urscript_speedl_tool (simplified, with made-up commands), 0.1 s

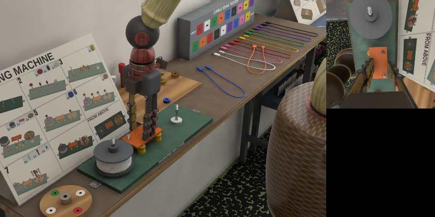R -61 700 1095, -4 100 3, -80 -5 60, 42. Base. Camera 761, 0 51 86, 100 0 0

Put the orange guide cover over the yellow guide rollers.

speedl(in_tool([0.000, 0.000, 0.000, -0.01, 0.03, -0.03]), a=5)
rq_move(190)
set_base([0.000, 0.000, 0.00])
